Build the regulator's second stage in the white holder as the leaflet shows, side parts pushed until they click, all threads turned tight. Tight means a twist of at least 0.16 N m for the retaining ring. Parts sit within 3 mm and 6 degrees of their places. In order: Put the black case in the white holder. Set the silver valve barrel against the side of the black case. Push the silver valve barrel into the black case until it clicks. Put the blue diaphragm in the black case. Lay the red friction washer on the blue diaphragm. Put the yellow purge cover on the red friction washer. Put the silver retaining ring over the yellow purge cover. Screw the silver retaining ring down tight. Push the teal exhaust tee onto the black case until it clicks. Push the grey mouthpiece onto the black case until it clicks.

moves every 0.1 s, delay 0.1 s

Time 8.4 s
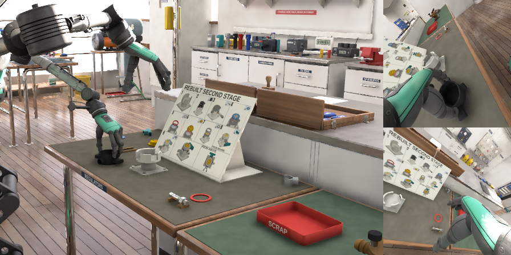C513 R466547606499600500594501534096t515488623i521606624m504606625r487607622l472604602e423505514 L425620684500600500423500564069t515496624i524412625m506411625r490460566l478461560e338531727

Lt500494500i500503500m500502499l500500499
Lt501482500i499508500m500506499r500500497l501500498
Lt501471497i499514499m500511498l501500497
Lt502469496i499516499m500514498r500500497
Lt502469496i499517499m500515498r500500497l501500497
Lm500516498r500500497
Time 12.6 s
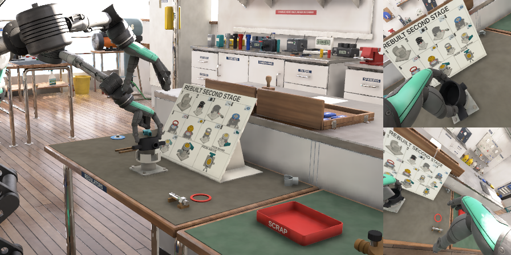C513 R466547606499600500594501534096t515488623i521606624m504606625r487607622l472604602e423504514 L463602663512598481414501449064t516493624i524413625m506413625r490457556l478458551e371530711

L497502505
L497502502504500503500
L500503498508500506500
L503505494511500508500e521494482
L504507494511500508500e522495480
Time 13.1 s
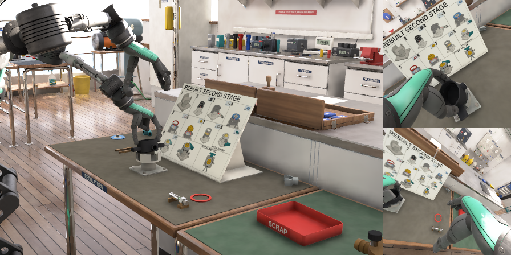C513 R466547606499600500594501534096t515488623i521606624m504606625r487607622l472604602e423504514 L462604664508599486414500449064t516493624i524413625m506413625r490457556l478458551e373530710

L503507495508500506500
L502507497505500503500
L501507499
L500507499t500470496
L500505500
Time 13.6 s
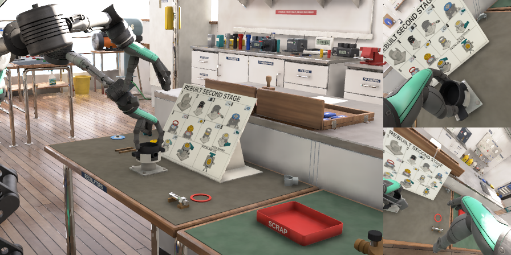C513 R466547606499600500594501534096t515488623i521606624m504606625r487607622l472604602e423505514 L463608663500600499414499449064t516493624i524413625m506413625r490457556l478458551e380529703

L500504500
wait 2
Lt501477498i498513500m500511499
Lt500492500i499504500m500504500
Lt500501500i500499500m500499500
Lt500501500i500499500m500499500
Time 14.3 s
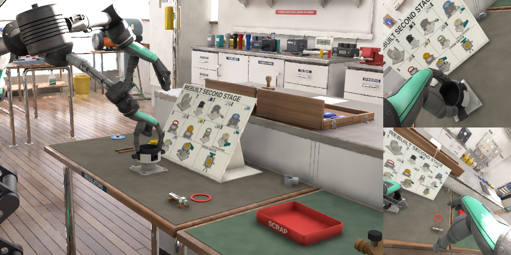C513 R466547606499600500594501534096t515488623i521606624m504606625r487607622l472604602e423505514 L463609663500600499414500449067t515495624i524412625m506413625r490457556l478458551e380530703

Lt500501500i500498500m500498500
Lt500502500i500498500m500498500
Lt500506500i500495500m500494500r500501501l500501501
Li500495500r500501502l500500503
Lt500503500i500497500m500497500r500502506l500501504
Lr500501504l501502506
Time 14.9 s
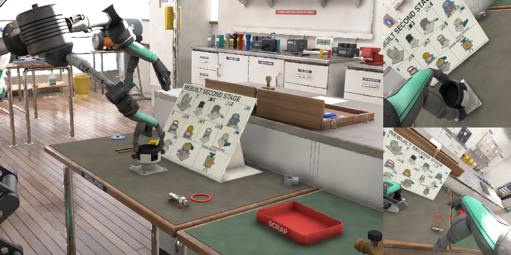C513 R466547606499600500594501534096t515488623i521606624m504606625r487607622l472604602e423505514 L463609663500600498414499449079t515500624i524407625m506407625r490458557l478458552e380530703

L500499500t500499500r500503504
L500495500r500502503l500500502
L500488500r500501503l500500502
L500479499i500501500
L500474499l501501502
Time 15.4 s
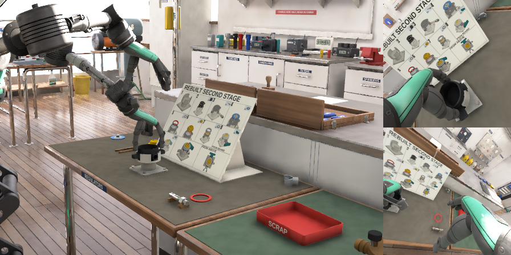C513 R466547606499600500594501534096t515488623i521606624m504606625r487607622l472604602e423505514 L463608663500600498414499449079t515500624i524406625m506406625r490461564l478460558e379530703

L499479500r500499501
L499488500r500499501e499491501
L500495500r500499501
hold
hold
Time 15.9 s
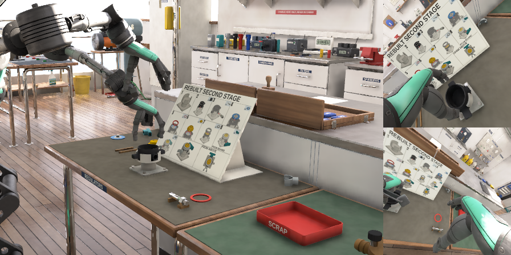C513 R466547606499600500594501534096t515488623i521606624m504606625r487607622l472604602e423504514 L463599662500600498414499449079t515500624i524407625m506406625r490460565l479461560e379525704

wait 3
Ri501500500r500492501l500499501
Ri502500500m501500500r500462496l502480507
Rm502500500r502438471l505448498
Ri502500500m502500500r502448450l507438471
Rr503475452l505460452
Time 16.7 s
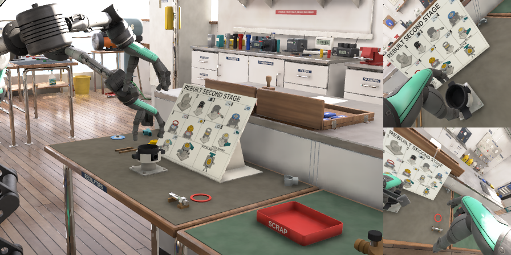C513 R466547606499600500594501534096t515488623i523605624m505606625r487565615l474579609e423504514 L463599662500600499414499449079t515500624i524407625m506406625r490460566l479461560e379525704

hold
Rl500501483
Rl501500498
Rt500505501i500491501m500494500r500500499l500500498 L497499502
Rt500511501i500486501m500489500 L492498506500501500500
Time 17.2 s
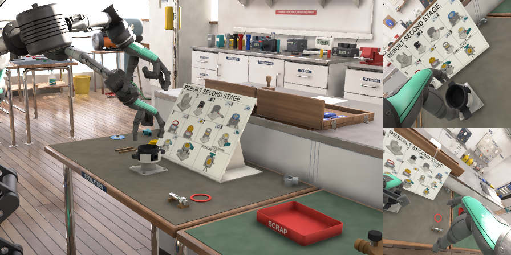C513 R466547606499600500594501534096t515488623i524605624m506606625r490540567l479539561e423504514 L463599662500600499414499449079t515500624i524407625m506406625r490460566l479461560e379525704

Rt500511501i500487500m500488500l500501498 L482497514500503500500
Rt500513500i500489500m500488500 L469496523500506500500
Rt500512500i500488500m500488500 L459495530500508500500
Rt500513500i500487500m500488500 L454495534500509500500e449492535
Rt500512500i500488500m500488500 L452495534500509501500
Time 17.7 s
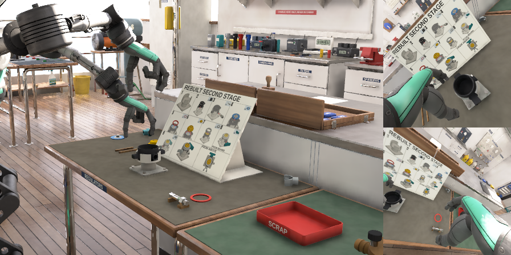C513 R466547606499600501594501534067t515505624i524585625m506589625r490540566l479539559e423504514 L452598671500600499411500455079t515500624i524407625m506406625r490460566l479461560e367524714

Rt500511500i500493500m500488500 L452494534500509501500
Rt500510500i500495500m500489500 L453494534500509501500
Rt500502500i500496500m500495500 L453495535500509500500
Rt500503500m500497500 L452495535500509500500
Rt500503499m500498499 L452495535500509501500
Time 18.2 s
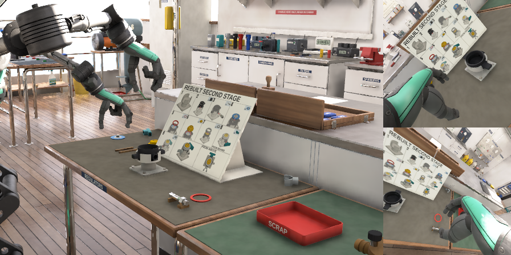C513 R466547606499600501594501534036t515520624i524572625m506571625r490540566l479539559e423505514 L429595688500600499405500470079t515500624i524407625m506406625r490460566l479461560e336523727

Rt501519496i499491498m500490497r500501498l500500498 L452495535500509501500
Rt500501500i500499500m500499500r500501500l501500500 L453495535501509501500
Rt500497501i500502500m500503501l500500501 L454495533501508500500
Rr500500501l500500501 L457495531500508500500e441512477
L466496524500506500500e456512479
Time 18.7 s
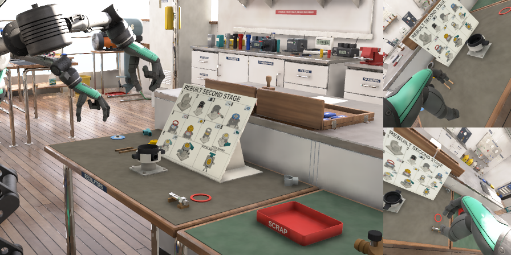C513 R466547606499600501594501534027t515526624i524568625m506568625r490541566l479539559e423505514 L406593705500600500401500484079t515500624i524407625m506406625r490460566l479461560e300527724

L479498516500504501500e475508487
L490499507e490500495
L496500503500501501500e497499498
hold
hold
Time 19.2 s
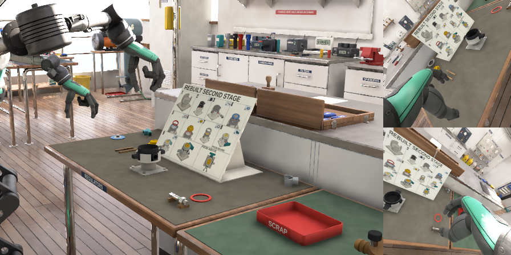C513 R466547606499600500594501534032t515523624i524570625m506571625r490540566l479539560e423504514 L395592712500600500400500490079t515500624i524407625m506406625r490460566l479461560e288530718

L500500500
hold
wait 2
L500501500
hold
hold
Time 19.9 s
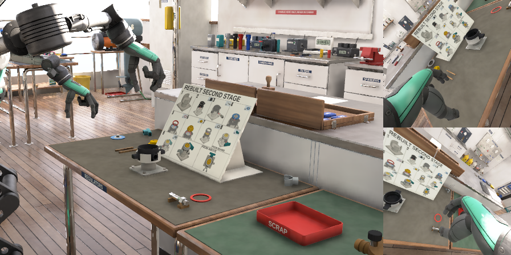C513 R466547606499600500594501534032t515523624i524570625m506571625r490540566l479539560e423504514 L395592712500600500400500491079t515500624i524407625m506406625r490460566l479461560e288530718

hold
hold
R498501503502500502500
R494503508505501505500
R489506514509503510500
R485507519514505515500
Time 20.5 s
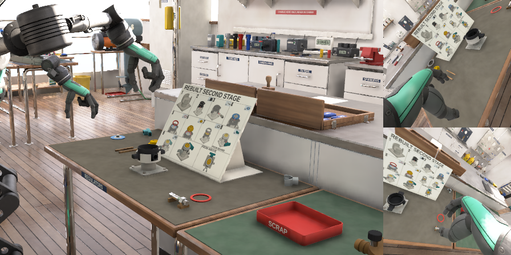C513 R464548608495600505594503533032t515523624i524570625m506571625r490540566l479539560e423505514 L395592712500600500400500491079t515500624i524407625m506406625r490460566l479461560e288530718

R481506524518507520500
R477503529521509525500
R474500533524512530500
R474494536527515535500
R475487537528518540500
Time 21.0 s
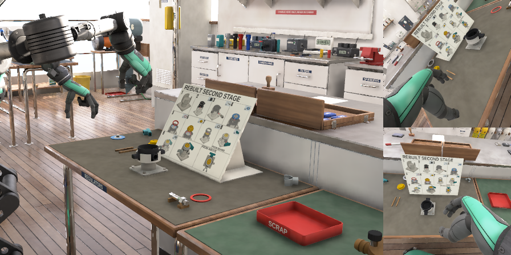C513 R452549623460582540592532524032t515523624i524570625m506571625r490540566l479539560e425510516 L395592712500600500400500491079t515500624i524407625m506406625r490460566l479461560e288530718

R479478537529521546500e505525502
R486470535530523552500e504527501
R497463530530525558500e503529501
R511458523529527563500e501529500
R525458515528527568500e500530500
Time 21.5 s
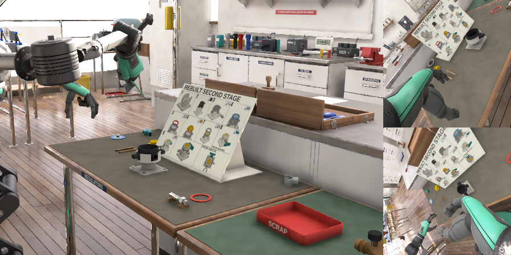C513 R445532642446505584547584525032t515523624i524570625m506571625r490540566l479539560e427521517 L395592712500600500400500491079t515500624i524407625m506406625r490460566l479461560e288530718

R541462506528527572500e498531499
R556474498529528576500e497534500
R567493492528530578500e495535500
R572517485527532577500
R571540477525532575500
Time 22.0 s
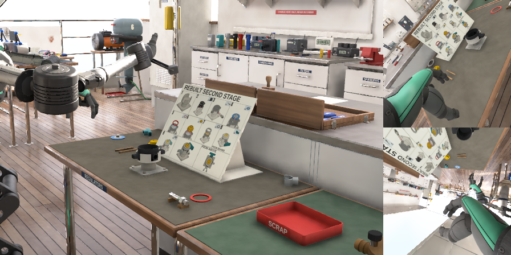C513 R473518643533444576460565565032t515523624i524570625m506571625r490540566l479539560e426536517 L395592712500600500400500491079t515500624i524407625m506406625r490460566l479461560e288531718

R564562470523532574500
R553580464521532573500
R538593461519532570500
R521601459517532567500
R506602457515532564500
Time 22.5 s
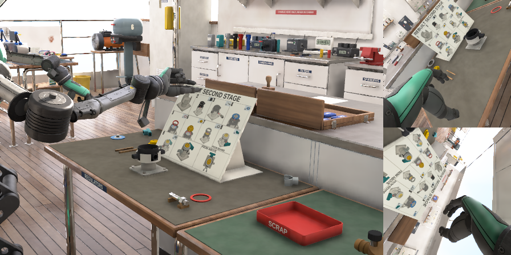C513 R502555625595517527476482596032t515523624i524570625m506571625r490540566l479539560e422551517 L395592712500600500400500491079t515500624i524407625m506406625r490460566l479461560e288531718

R497593452514534560500e485521496
R495577447512534554500e486516495
R494560446511533547500e488511494
R492546450509530540500e491506493
R488536458508526534500e493505494
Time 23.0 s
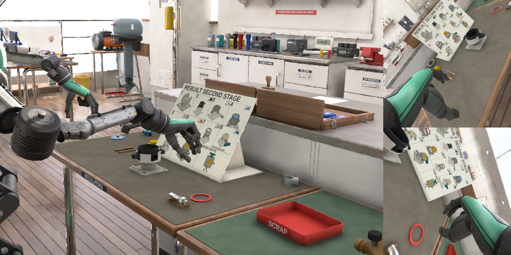C513 R500598600547588498553474580032t515523624i524570625m506571625r490540566l479539560e415560514 L395592712500600500400500491079t515500624i524407625m506406625r490460566l479461560e288530718

R487527466506522529500e494504495
R487521473505518524500e495503496 L500499500
R488515481504513518500e496502497
R491510487503509512500
R494505493501505507500
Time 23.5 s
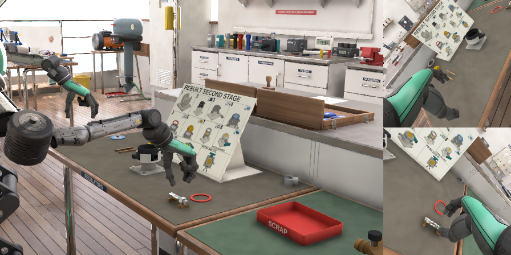C513 R492610586504600500582496557032t515523624i524570625m506571625r490540566l479539560e412562511 L396592712500600500400500491079t515500624i524407625m506406625r490460566l479461560e288530718

hold
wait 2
R500499500500500500500
hold
R502502501500499500500
R504506503500498500500
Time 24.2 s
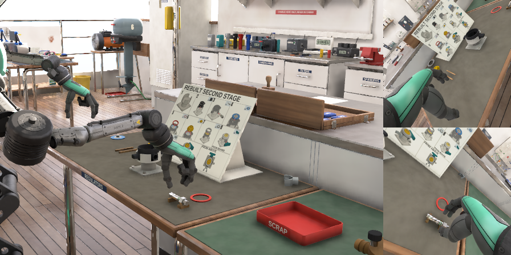C513 R491611585500600500584500555032t515523624i524570625m506571625r490540566l479539560e411562511 L396592712500600500400500491079t515500624i524407625m506406625r490460566l479461560e288530718

R505513504500497500500
R503520503
R501525502
R500526501500499500500
R500523500
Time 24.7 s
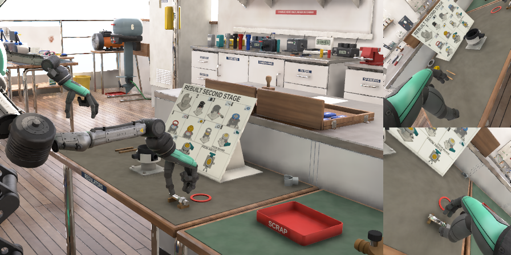C513 R493618586500600500582500557032t515523624i524570625m506571625r490540566l479539560e412565514 L396592712500600500400500491079t515500624i524407625m506406625r490460566l479461560e288530718

R500520500
R500515500
R499510500
Ri500502501
R499510499499500501500
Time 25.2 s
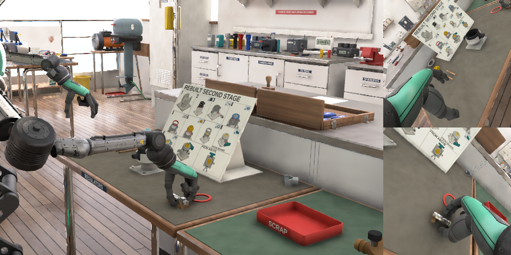C513 R493625586501600501582499558032t515523624i523569625m506570625r490540566l479539560e411567516 L395592712500600500400500491079t515500624i524407625m506406625r490460566l479461560e288530718

hold
Ri501503501
Ri501504501
Rt500502500m501501501
Ri501505501
hold
Ri500506502
R498508499t500504500i500500501m500497500
R496499497499501501500t500505500i500497501m500495500
R495490496t500505500i500496500
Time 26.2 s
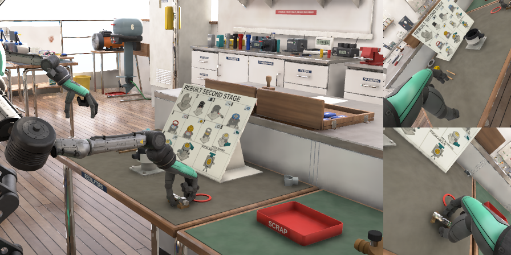C513 R493625586501600501582499557031t515523624i523568625m507570625r490540566l479539560e411567516 L395592712500600500400500491079t515500624i524407625m506406625r490460566l479461560e288530718

R496489497t500504500i500493500m500495500
Rt500504500i500494500m500495500
Rt500504500i500494500m500495500
Rt500504500i500494500m500495500
Rt500504500i500493499m500495500
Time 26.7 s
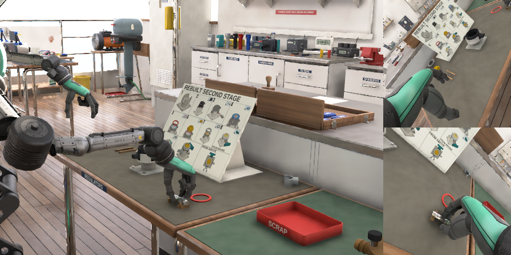C513 R492622585500600500582500557016t515530624i524561626m507561625r490540566l479539560e411566514 L395592712500600500400500491079t515500624i524407625m506406625r490460566l479461560e288530718

Rt500504500i500493499m500495500
Rt499500500i500499500m500497500
R500499500t500506498i499497499m499498499r500500499
R500496500t501512496i498495498m499496497r500500497l500500497
R500488500t502516495i498493497m499494497l501500497
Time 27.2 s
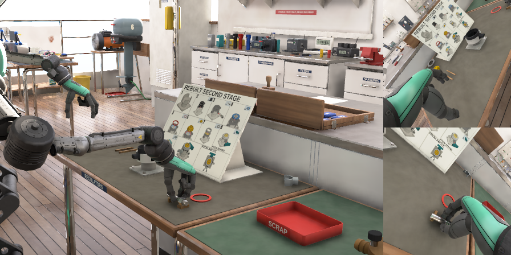C513 R492622585500600500582500557010t515532625i524556626m506557626r490540566l479539560e411566514 L395592712500600500400500491079t515500624i524407625m506406625r490460566l479461560e288530718

R501477500m500494497r500500497
R499472510i499492497m500493497r500500497l501501498
R495473524500501500500l501500498
R492480539r500500497l500500498
R490489548500501500500r500500497l500500498
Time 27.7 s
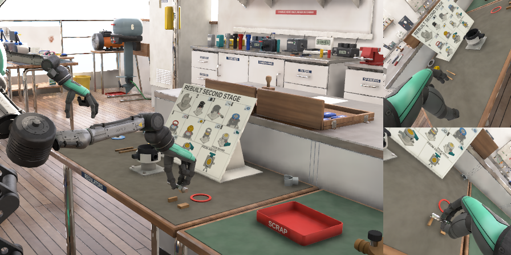C513 R491612589500600500582500557008t515533624i524556626m506557625r490540561l479540555e412564515 L395592712500600500400500491079t515500624i524407625m506406625r490460566l479461560e288530718

R490494551500501500500
R489495552r500501497l500501498
R489495552500501500500
R489494552500501499500e510503538
R489495552r499501499l500501499e509501539
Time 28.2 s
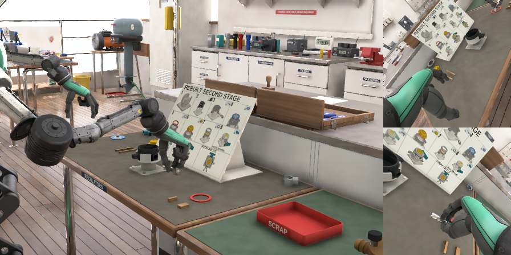C513 R486608614499600500583501555008t515533624i524556625m506557625r491541557l479540552e418569531 L396592712500600500400500491079t515500624i524407625m506406625r490460566l479461560e288530718

R489495552500501499500e508500540
R487503546500501500500
R486512538r500501499
R487516526
R491510515
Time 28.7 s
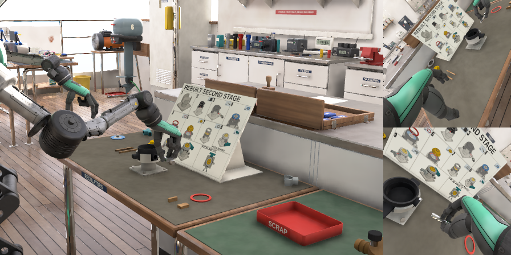C513 R480609637499600499584501554008t515533624i524556625m506557625r490542556l478541551e420570549 L396592712500600500400500491079t515500624i524407625m506406625r490460566l479461560e288530718

R496503506
R498500502
hold
hold
hold
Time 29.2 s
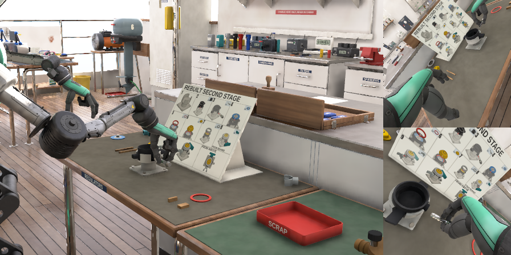C513 R478612642500600500584501554008t515533624i524556625m506557625r490542556l478541551e419571553 L396592712500600500400500491079t515500624i524407625m506406625r490460566l479461560e288530718

R500499502
R500499504
R501499506
R501500506
R500499506
R500499506
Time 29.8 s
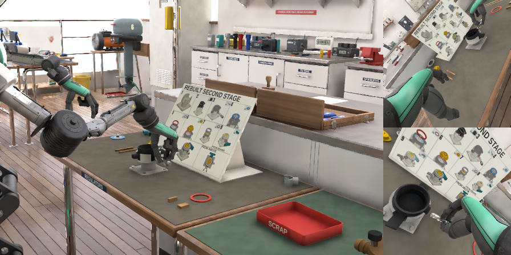C513 R478612644499600500584501554008t515533624i524556625m506557625r490542556l478541551e420571555 L396592712500600500400500491079t515500624i524407625m506406625r490460566l479461560e288530718

R499499506500501499500
R497500506
R495500505
R495500505
R496500504
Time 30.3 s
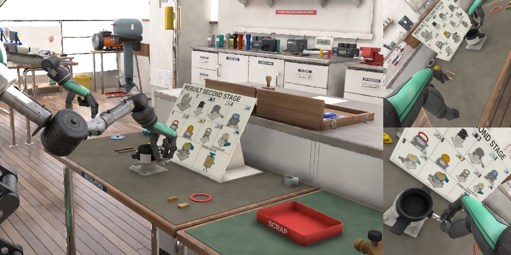C513 R477612647500600500585500553008t515533624i524556625m506557625r490542556l478541551e419571557 L396592712500600500400500491079t515500624i524407625m506406625r490460566l479461560e288530718

R497499504
R498499503
hold
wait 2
R498499502
R497499504
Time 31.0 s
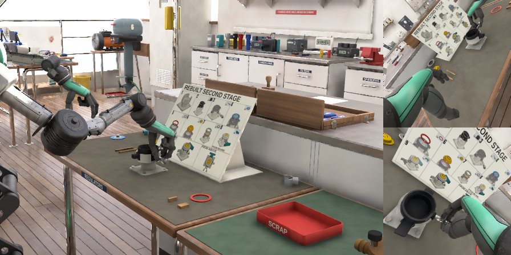C513 R476612648500600500585500553008t515533624i524556625m506557625r490542556l478541551e419571558 L396592712500600500400500491079t515500624i524407625m506406625r490460566l479461560e288530718

R495499506
R495499507
R495500506
R496500505
hold
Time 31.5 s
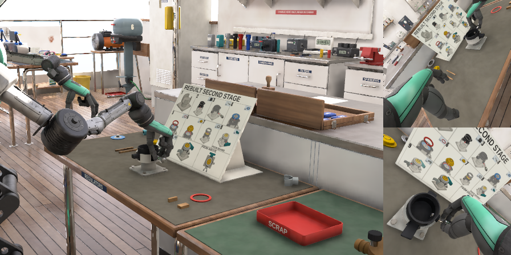C513 R474612651500600500585500553008t515533624i524556625m506557625r490542556l478541551e419571560 L396592712500600500400500491079t515500624i524407625m506406625r490460566l479461560e288530718

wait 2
Rt502511497i498494498m500495498
Rt501504499i499498499m500498499
Rt500499500i500501500m500501500
Rt500499500i501501500
Rt500498500i500502500m500502500
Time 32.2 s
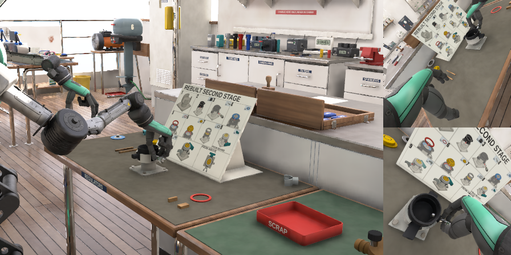C513 R473612652500600500585500553011t515532624i524557626m507558625r490542556l478541551e418571561 L396592712500600500400500491079t515500624i524407625m506406625r490460566l479461560e288530718

Rt500498500i500503500m500503500r500500501
Rt500493500i500510500m500508500r500500503l500499502
Ri500510500m500509500r500499503l500498505
Rt500496500r500497504l500499504
Rr500498506
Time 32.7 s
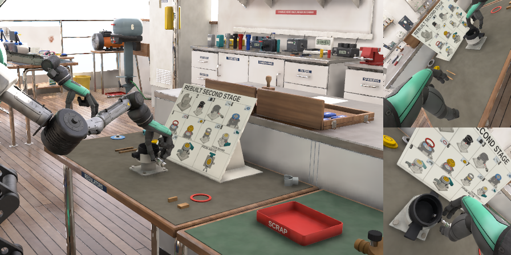C513 R473612652500600500585500553026t515526624i524567626m507567625r490542559l478540555e418571561 L395592712500600500400500491079t515500624i524407625m506406625r490460566l479461560e288530718

Rl501500502
hold
Rr500500502l500500502
Rl500500502
R501501499
R502501497500501500500
R503501495500502500500l500499501
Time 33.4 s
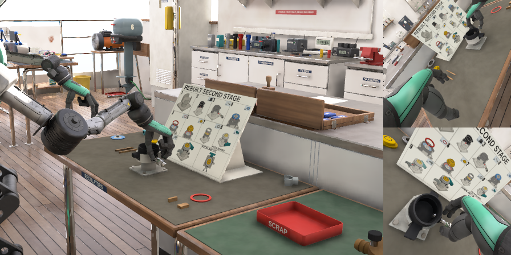C513 R473612652500600500585500553028t515525624i524568626m507568625r490540566l478540559e418571561 L396592712500600500400500491079t515500624i524407625m506406625r490460566l479461560e288530718

R505501492500504500500
R507502489500506500500
R508503487500508500500
R508503487500508500500
R508503487500507500500
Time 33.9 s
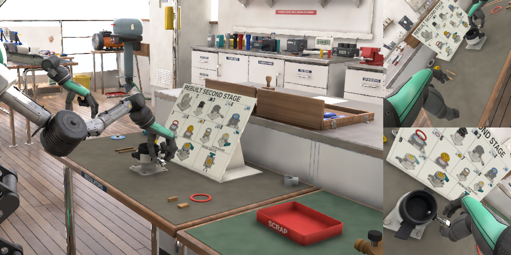C513 R476613648500600500589500546028t515525624i524568626m507568625r490540566l478539560e418572559 L396592712500600500400500491079t515500624i524407625m506406625r490460566l479461560e288530718

R508502487500507500500
R506502490500506499500
R504501493500504499500
hold
hold
